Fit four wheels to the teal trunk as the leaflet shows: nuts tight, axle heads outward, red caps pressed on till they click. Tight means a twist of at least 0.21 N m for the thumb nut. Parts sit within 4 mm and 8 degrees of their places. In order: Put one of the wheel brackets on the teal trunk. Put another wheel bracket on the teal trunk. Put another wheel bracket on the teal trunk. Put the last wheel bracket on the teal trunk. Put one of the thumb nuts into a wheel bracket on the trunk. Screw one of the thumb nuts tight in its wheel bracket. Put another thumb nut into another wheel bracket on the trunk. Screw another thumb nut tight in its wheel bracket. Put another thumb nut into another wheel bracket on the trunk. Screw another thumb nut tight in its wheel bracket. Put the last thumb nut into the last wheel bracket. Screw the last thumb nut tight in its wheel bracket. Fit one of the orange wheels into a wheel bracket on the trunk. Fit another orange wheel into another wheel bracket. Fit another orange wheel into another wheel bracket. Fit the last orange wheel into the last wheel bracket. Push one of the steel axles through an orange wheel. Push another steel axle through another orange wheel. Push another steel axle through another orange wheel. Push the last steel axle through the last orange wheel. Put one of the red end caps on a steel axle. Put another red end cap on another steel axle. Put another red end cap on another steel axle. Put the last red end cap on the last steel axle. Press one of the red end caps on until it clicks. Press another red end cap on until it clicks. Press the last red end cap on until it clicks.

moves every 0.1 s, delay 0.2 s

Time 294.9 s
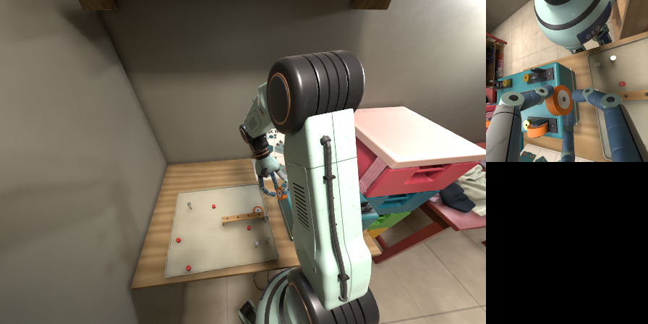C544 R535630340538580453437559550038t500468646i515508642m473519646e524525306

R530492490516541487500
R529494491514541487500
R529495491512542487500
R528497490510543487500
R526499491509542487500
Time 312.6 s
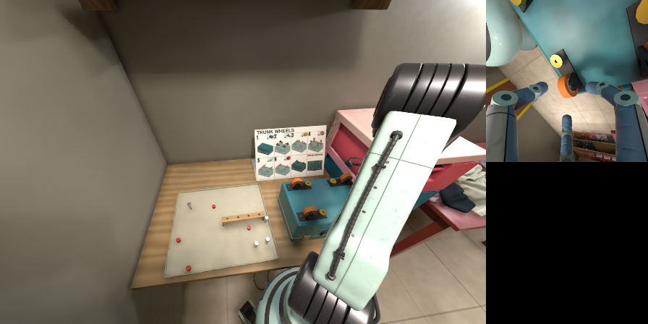C544 R621629338504592462580520557067t500458647i536521646m464521646e568528307

R461482501500495502500i491495500m510495500
R453484501501495502500t500505500i496498500m504498500
R449488500502495503500t500505500i496498500m504498500
R447491500507498502500t500503499i497499499m502499499
R447493500512502500500t500506498i492496497m507496497
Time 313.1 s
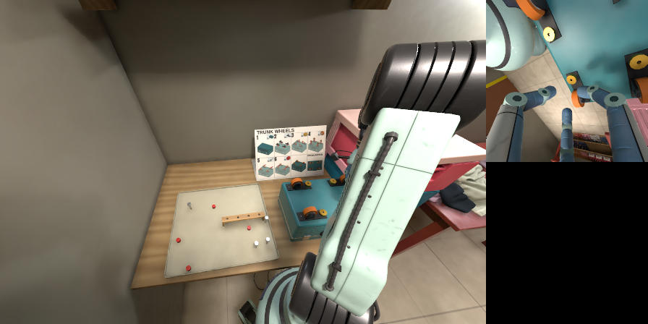C544 R602620339505593463575521563038t500473647i523513647m477514646e557521301

R447496499513503500500t500502499i498499499m502499499
R447498500513502500500t500505498i494496498m506497498
R448499501512501501500t500498501i503501502m497502502
R448501500511500501500t500502500i498498500m502499500
R447503501511498501500t500497502i504502502m497501502
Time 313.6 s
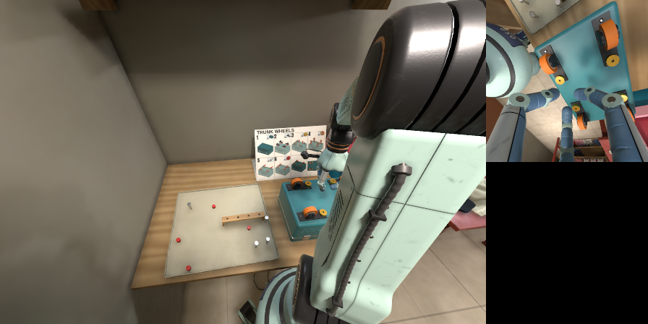C544 R573618339506599484575506566025t500479645i517510645m482511645e540513283

R446504501510496502500
R447505501508494502500
R449506502507492501500
R448508502506489500500
R447509502506487500500
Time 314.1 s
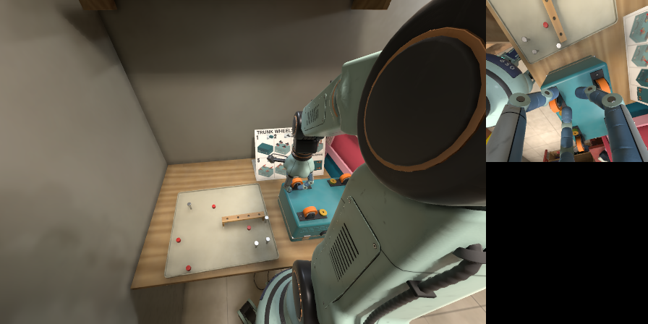C544 R544620340505600502570495571031t500476647i521511647m479512646e534510267

R447510502506485500500
R448511503506484499500
R448512503506482498500
R449513503506480498500
R448515504506477496500
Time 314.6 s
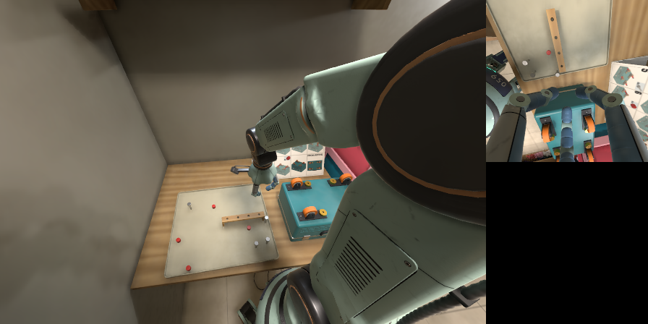C544 R515625341507599514548484586031t500476647i521512647m479512646e535510267

R448516504507474494500
R449517504507472493500
R449519504508469491500
R450520504509468489500
R450521504510468486500
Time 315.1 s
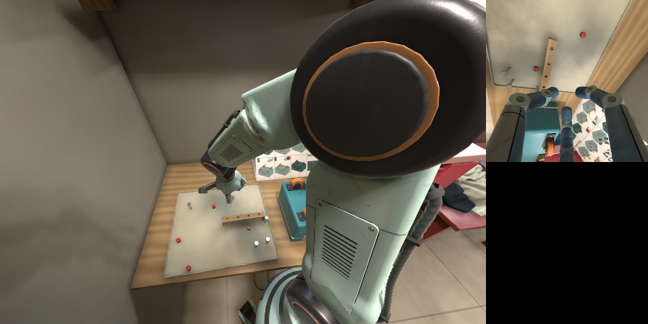C544 R490632343508596528507472596031t500476647i521512647m479512646e526513278

R450523505511469484500
R452524505512472484500
R452527506513475485500
R453528506514480486500
R454530507515485487500
